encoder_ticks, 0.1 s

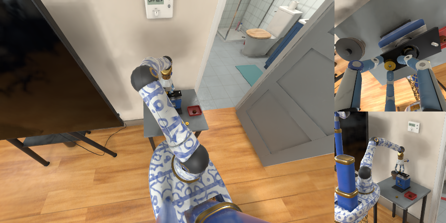R joints -26 52 -54 88 45 64 122, 576 -72 843, 0 0 -100, -94 -33 0, 38, tips 0 -27 146, 23 14 147, -23 13 147. Torso joints 465. Base. Camera 7 127 1477, 53 -19 -83, -34 -94 0
1755,2640,1437,3049,2560,2772,3440,38,0,-27,146,23,14,147,-23,13,147,465,0,0,2048

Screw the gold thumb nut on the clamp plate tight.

1755,2640,1437,3049,2561,2772,3440,29,0,-22,147,19,11,147,-20,12,147,465,0,0,2048
